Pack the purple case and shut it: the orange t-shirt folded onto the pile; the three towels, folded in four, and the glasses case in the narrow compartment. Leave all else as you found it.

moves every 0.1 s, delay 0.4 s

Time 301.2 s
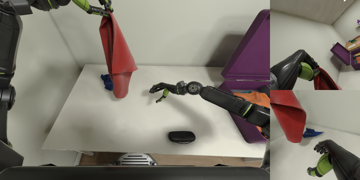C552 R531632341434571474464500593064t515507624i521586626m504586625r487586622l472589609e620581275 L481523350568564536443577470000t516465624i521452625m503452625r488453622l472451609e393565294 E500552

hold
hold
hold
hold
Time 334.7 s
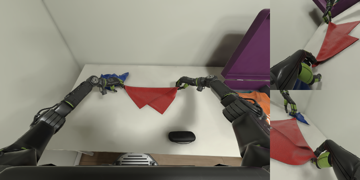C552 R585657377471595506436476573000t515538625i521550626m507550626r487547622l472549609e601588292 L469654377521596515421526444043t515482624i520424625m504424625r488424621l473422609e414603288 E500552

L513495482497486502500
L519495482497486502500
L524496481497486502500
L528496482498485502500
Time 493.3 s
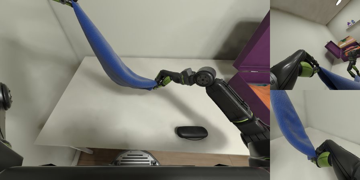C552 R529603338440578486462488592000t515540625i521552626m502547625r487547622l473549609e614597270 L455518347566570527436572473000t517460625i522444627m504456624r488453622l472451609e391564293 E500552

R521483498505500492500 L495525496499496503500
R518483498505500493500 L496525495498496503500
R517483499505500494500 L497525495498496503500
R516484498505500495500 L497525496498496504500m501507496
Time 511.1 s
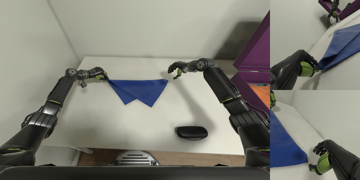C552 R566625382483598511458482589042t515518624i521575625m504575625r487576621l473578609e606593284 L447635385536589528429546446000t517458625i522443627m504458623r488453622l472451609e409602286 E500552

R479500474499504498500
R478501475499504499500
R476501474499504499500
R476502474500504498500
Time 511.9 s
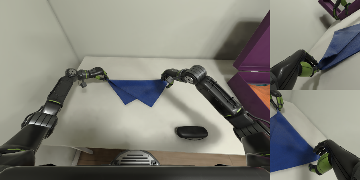C552 R549621359491599510470488595042t515518624i521575625m504575625r487576621l473578609e609597276 L447635385536589528429546446000t517458625i522443627m504458623r488453622l472451609e409602286 E500552

R480506477499504498500
R482511478499503499500
R483515479500502499500
R485518481500502499500
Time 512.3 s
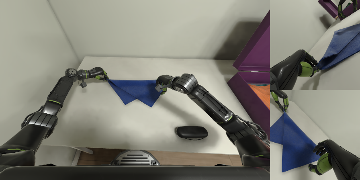C552 R538623347495599510476489596042t515518624i521575625m504575625r487576621l473578609e605602275 L447635385536589528429546446000t517458625i522443627m504458623r488453622l472451609e409602286 E500552

R487519484499502499500e492509494
R491516487
R494511491
R497506495
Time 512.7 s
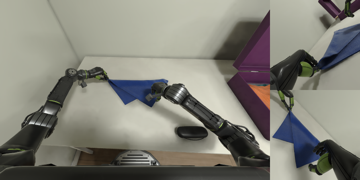C552 R530628338497599510480490597042t515518624i521575625m504575625r487576621l473578609e600608274 L447635385536589528429546446000t517458625i522443627m504458623r488453622l472451609e409602286 E500552

hold
hold
R500499499
hold
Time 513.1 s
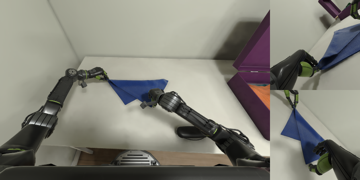C552 R527635333498600509482491598042t515518624i521575625m504575625r487576621l473578609e597611271 L447635385536589528429546446000t517458625i522443627m504458623r488453622l472451609e409602286 E500552

hold
hold
hold
R501499499
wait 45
R500501499
R500504500
R500508500
R500510499
R499511499
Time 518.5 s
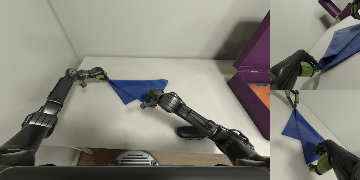C552 R527635333498600509481491598042t515518624i521575625m504575625r487576621l473578609e597612270 L447635385536589528429546446000t517458625i522443627m504458623r488453622l472451609e409602286 E500552

R499511500
R499510500
R500509499500500499500
R500507499
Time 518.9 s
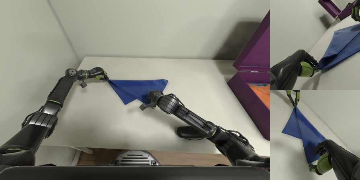C552 R526639333498600508481491598042t515518624i521575625m504575625r487576621l473578609e597612269 L447635385536589528429546446000t517458625i522443627m504458623r488453622l472451609e409602286 E500552

R500505500
hold
Rt501501500
hold
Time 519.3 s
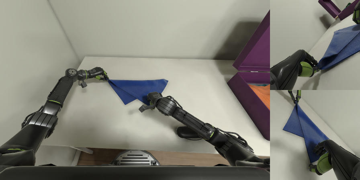C552 R526643333498600508481491598042t515518624i521575625m504575625r487576621l473578609e597613268 L447635385536589528429546446000t517458625i522443627m504458623r488453622l472451609e409602286 E500552

hold
R501503499
hold
Rt501502501i500499500m500498500r500499500
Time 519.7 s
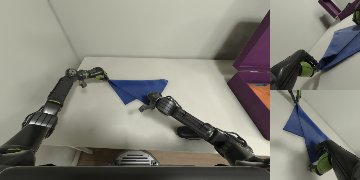C552 R526644334499600508481492598043t514517624i521575625m504575625r487576621l473578609e596614268 L447635385536589528429546446000t517458625i522443627m504458623r488453622l472451609e409602287 E500552

Rt501505500i500495500m500495500r500495500l500496500
Rm500495500
Rt501506500i500495500m500495500r500495500l500496500
Ri500495500m500495500r500495500l500496500
Ri500495500m500495500r500495500l500495500
Rt501507500i500495500m500494500r500495500l500495500
Ri500495500m500494500r500495500l500495500
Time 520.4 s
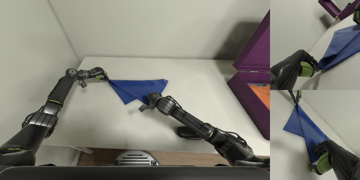C552 R526644333499600508481492598038t514518624i521572625m504571626r487572621l473575609e596614268 L447635385536589528429546446000t517458625i522443627m504458623r488453622l472451609e409602287 E500552

Rt501508500i500495500m500494500r500495500l500495500
Rt501509500i500494500m500494500r500495500l500495500
Rt501510500i500494500m500494500r500495500l500495500
Rt501511499i500494500m500494500r500495500l500495500
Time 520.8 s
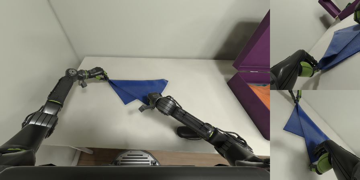C552 R526644333499600508481492598031t514519625i521566625m504565626r487566622l473569609e596614268 L447635385536589528429546446000t517458625i522443627m504458623r488453622l472451609e409602287 E500552

Rt501511499i500494500m500494500r500495500l500494500
Rt501510499i500494500m500493499r500495500l500494500
Rt500508499i500493499m500493499r500495500l500494500
Rt500507499i500493498m500494499r500495500l500494500
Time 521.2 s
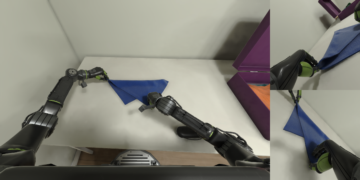C552 R526644333499600508481492598021t514523626i521559626m504558626r487559622l472563609e596614268 L447635385536589528429546446000t517458625i522443627m504458623r488453622l472451609e409602287 E500552

Rt500506500r500494500l500494500
Rt500507500
Rt500504499i500499500m500499500
Rt502519493i498490496m501494497
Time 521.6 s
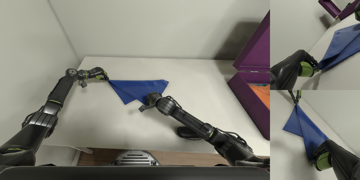C552 R526644334499600509481491598003t515533625i521552626m504551626r487553622l472555609e596614268 L447635385536589528429546446000t517458625i522443627m504458623r488453622l472451609e409602287 E500552

Rt504533485i497482492m501490495
Rt506541478i497477489m502488494
Rm502491495
Rt507537479
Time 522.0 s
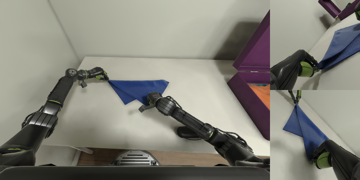C552 R526644334499600509481491598000t515535626i522551626m504548626r487548622l472550610e596614268 L447635385536589528429546446000t517458625i522443627m504458623r488453622l472451609e409602287 E500552

Rt506528484
hold
Rt506525485
hold
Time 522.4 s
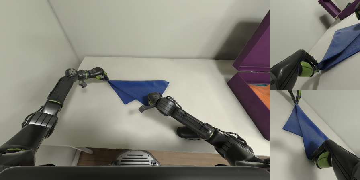C552 R526644334499600509481491598000t513544622i522547625m503543624r487547622l472549609e596614268 L447635385536589528429546446000t517458625i522443627m504458623r488453622l472451609e409602287 E500552

hold
hold
Rt506523486
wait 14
R501498499
R501493499501499501500
R501487499502497501500
R501482499502496500500
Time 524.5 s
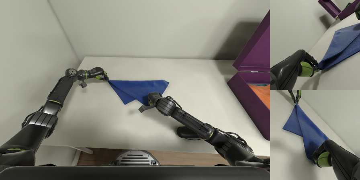C552 R526644334499600509481491598000t513552620i522546624m504543623r487547622l472549609e596614268 L447635385536589528429546446000t517458625i522443627m504457623r488453622l472451609e409602287 E500552

R502479500503496500500
R502478501503495501500
R503477502504494502500
R504478502504494501500t503504498i499495498m501502499r500504500l501503500
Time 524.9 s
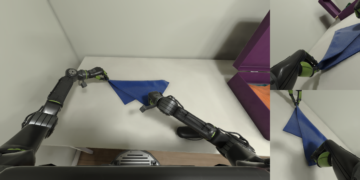C552 R526641333498599510479489597000t513552620i522546624m504543624r487547622l472549609e597613268 L447635385536589528429546446000t517458625i522443627m504457623r488453622l472451609e409602287 E500552

R504480502504494501500t502500499i500498499m500504500
R504482503503494501500t501496501i500499500m500504501l500503500
R504486502502495501500t499494501i500499500m500504502e510489504
R503490501502497501500t499491502i501502501m499505502e508492503
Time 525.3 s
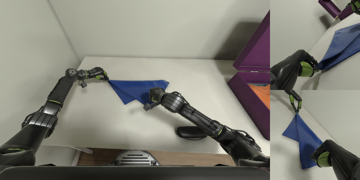C552 R527632334495599515471484595000t513552620i522546624m504543624r487547622l472550609e601610269 L447635385536589528429546446000t517458625i522443627m504457623r488453622l472451609e409602286 E500552

Rt498491502e504496501
R501498500t498491502
Rt497491502i501503501m499505503
R500499499t497491501
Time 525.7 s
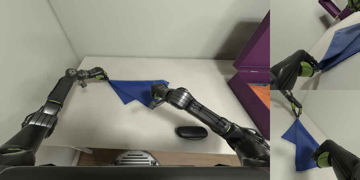C552 R528625336493598519464480591000t514551619i523548625m504545623r487551622l472553609e605605271 L447635385536589528429546446000t517458625i522443627m504457623r488453622l472451609e409602286 E500552

Ri502504501
Rt496491501
hold
Ri503506502
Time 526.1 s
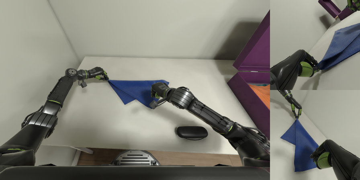C552 R529624336492598519464479591000t514550618i524547625m504545623r487551622l472553609e606604271 L447635385536589528429546446000t517458625i522443627m504457623r488453622l472451609e409602286 E500552

Rm498506503
Rt495492502
Rt495492502
Ri499500500
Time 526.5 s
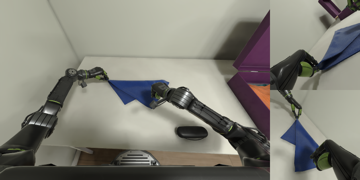C552 R528624336492598519464479591000t514548617i524546624m504544623r487551622l472553609e606604271 L447635385536589528429546446000t517458625i522443627m504457623r488453622l472451609e409602286 E500552

Rt499505498i498495498m500499499
Rt502520492i496487495m501494497
Rt505531484i496482492m502491495
Rt503523488i497491495m502491495
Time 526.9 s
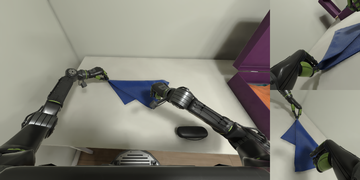C552 R528624336492598519464479591000t511541619i527552626m502550626r487551622l472553609e606604271 L447635385536589528429546446000t517458625i522443627m504457623r488453622l472451609e409602286 E500552

Rt501512494i501498499m502492496
Rt502502499i504502501m503493496
Rt501494503i505506503m503495498
Rt499490504i502509503m502496498
